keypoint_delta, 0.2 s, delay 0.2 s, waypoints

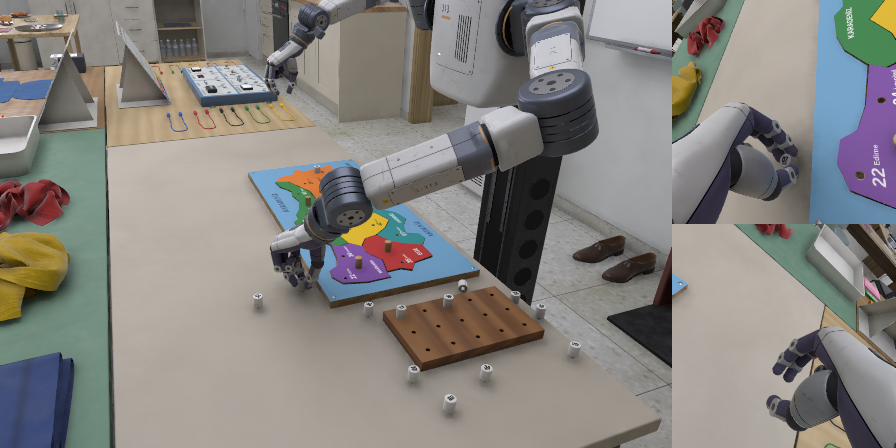R -154 380 1608, 0 100 0, -93 0 -35, 23, tips 15 28 124, 24 66 125, 6 66 125, -10 40 66, -21 40 59. L -52 527 810, 0 100 0, 77 -1 -63, 8, tips 16 -36 124, 24 -58 126, 6 -60 125, -10 -40 62, -21 -39 57. Base. Camera 549, 1 46 89, 100 -1 0

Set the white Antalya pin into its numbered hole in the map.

R500500500504499502496499499t500500500i500500500m500501500r500501500l500500500 L509460506492500507504499496t501490497i499506498m500505498r500500496l500500497 B500500501
